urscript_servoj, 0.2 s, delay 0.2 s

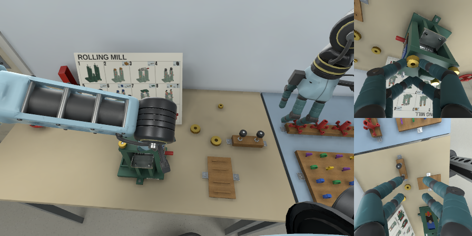R joints 137 101 -119 126 -86 108 58, 331 -400 1129, 1 1 -100, -86 50 0, 36, tips 19 -26 131, 19 26 131, -19 26 131, -19 -26 131. L joints 107 9 -108 115 -105 78 -158, 400 -34 1054, 43 2 -90, -5 100 0, 16, tips 18 16 130, 19 -17 130, -19 -5 127, -19 5 126. Torso joints 792. Base. Camera 125 -22 1486, 60 -17 -78, -28 -96 0
servoj([2.3856, 1.7635, -2.0697, 2.2021, -1.5037, 1.8904, 1.0143]) # right
rq_move(174) # right
set_thumb([0.019, -0.026, 0.131]) # right
set_index([0.019, 0.026, 0.131]) # right
set_middle([-0.019, 0.026, 0.131]) # right
set_ring([-0.019, -0.026, 0.131]) # right
servoj([1.8755, 0.1485, -1.8780, 2.0061, -1.8391, 1.3542, -2.7565]) # left
rq_move(218) # left
set_thumb([0.018, 0.016, 0.130]) # left
set_index([0.019, -0.017, 0.130]) # left
set_middle([-0.019, -0.005, 0.127]) # left
set_ring([-0.019, 0.005, 0.126]) # left
set_torso([0.792])
set_base([0.000, 0.000, 0.0000])

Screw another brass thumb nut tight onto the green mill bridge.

servoj([2.3859, 1.7638, -2.0690, 2.2041, -1.5040, 1.8916, 1.0157]) # right
servoj([1.8840, 0.1831, -1.8858, 2.0461, -1.8748, 1.2983, -2.8799]) # left
rq_move(186) # left
set_thumb([0.018, 0.024, 0.130]) # left
set_index([0.019, -0.024, 0.131]) # left
set_middle([-0.019, -0.018, 0.129]) # left
set_ring([-0.019, 0.017, 0.129]) # left
set_base([0.000, 0.000, 0.0001])
